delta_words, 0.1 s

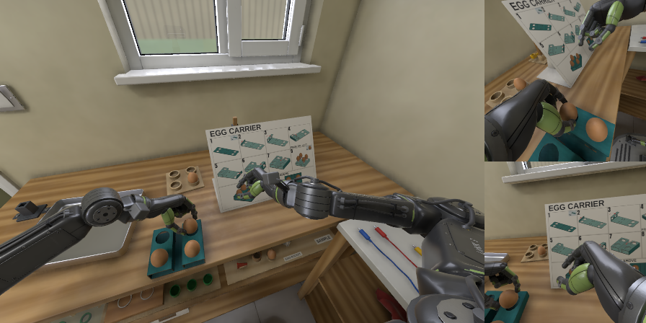R -6 376 346, -71 69 12, -2 -19 98, 9, tips 15 29 124, 15 64 125, 6 43 74, -10 41 66, -21 39 60. L -162 454 284, 41 90 -14, -43 6 -90, 23, tips 15 -20 124, 15 -71 125, 7 -45 62, -10 -42 56, -22 -41 51. Base. Camera 519, 0 61 79, 100 0 0

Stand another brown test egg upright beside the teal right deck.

R right 0 open 1t499499501i500500499m500500500r500500500l500500500 L down 12 close 15t501489498i502511497m500500500r500500500l501501501 B500500500
